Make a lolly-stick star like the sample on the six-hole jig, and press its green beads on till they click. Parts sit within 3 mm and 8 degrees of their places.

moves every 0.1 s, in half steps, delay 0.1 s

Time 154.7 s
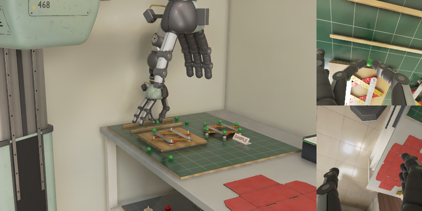C514 R512533449500600500561500579126t500425645i523574647m500574647r477574647e447438420 L503605630500600500582500558009t500515645i523408637m500487647r477408637e538471611

L578488441500470498500
L578496441500472498500
L576498443500472500500
L568504451500470500500
L550510463500472500500
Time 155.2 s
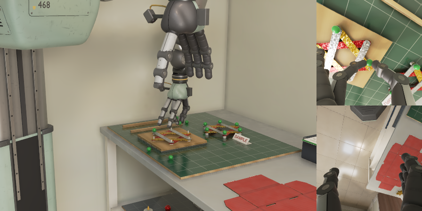C514 R512533449500600500561500579126t500425645i523574647m500574647r477574647e447438420 L524603614500600500563500578009t500515645i523408637m500487647r477408637e543461595

L530512475500480498500
L510512490500492498500
L500508498
hold
hold
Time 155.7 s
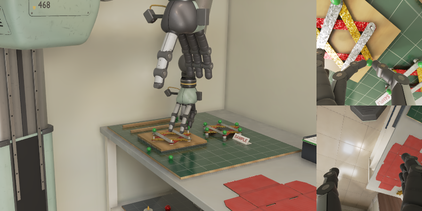C514 R512533449500600500561500579126t500425645i523574647m500574647r477574647e447438420 L530606610500600500553500585009t500515645i523408637m500487647r477408637e544461593

L498498498
hold
L498500498
L498500498
L498502498
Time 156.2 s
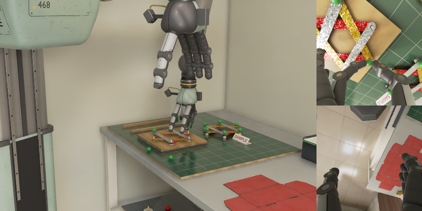C514 R512533449500600500561500579126t500425645i523574647m500574647r477574647e447438420 L530606610500600500554500584009t500515645i523408637m500487647r477408637e544461593

L498506498
L498506498
L498504500
hold
hold
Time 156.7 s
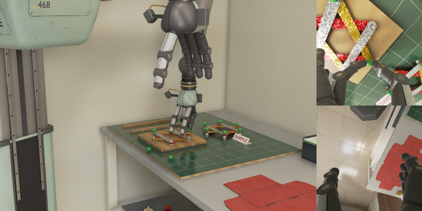C514 R512533449500600500561500579126t500425645i523574647m500574647r477574647e447438420 L530608610500600500554500584009t500515645i523408637m500487647r477408637e544463594

hold
L496500499t500498499m500503499
L498502498t500501500m500501500
Lm500499500
Lt500501500
L496498501t500501500m500499500
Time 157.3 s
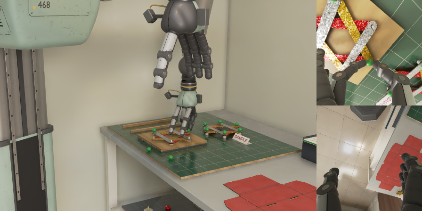C514 R512533449500600500561500579126t500425645i523574647m500574647r477574647e447438420 L530609610500600500554500584012t500516646i523408637m500486647r477408637e544464594

Lt500501500m500499500
Lt500505500i500499500m500495500r500499500
L498494500t500501500i500497498m500499500r500496498
L498484500t500503500i500495496m500496500r500495496
L498476500500498500500t500503499i500495496m500497499r500494495
